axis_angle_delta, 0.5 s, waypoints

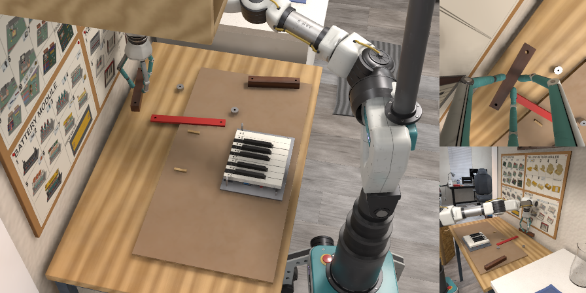R 739 -395 93, 7 -2 -100, -100 4 -7, 30, tips 0 -25 200, 16 11 198, -16 11 198. Base. Camera 419 1043 1513, 3 -64 -77, -100 -3 -1

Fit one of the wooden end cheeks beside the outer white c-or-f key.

position: -14.2 13.8 3.2; rotation: 0.01 0.03 1.00 23.7; gripper: 1.4; thumb: 0.0 1.3 -0.3; index: -0.1 -1.0 -0.1; middle: 0.1 -0.9 -0.1
base: 0.0 0.0 0.0
